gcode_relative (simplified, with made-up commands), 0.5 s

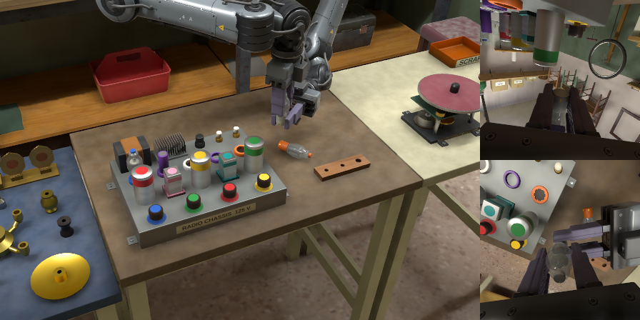R 249 70 199, 0 0 -100, -62 79 0, 34. L 248 73 155, 62 -79 0, 79 62 0, 22. Base. Camera 1132 -442 880, -70 32 -64, 41 91 2

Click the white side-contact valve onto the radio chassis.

T1 G91 G1 X0.0 Y0.0 Z0.0 A0.0 B0.0 C0.0 S0.1
T2 G91 G1 X0.0 Y0.0 Z0.0 A-0.2 B0.1 C0.0 S43.0
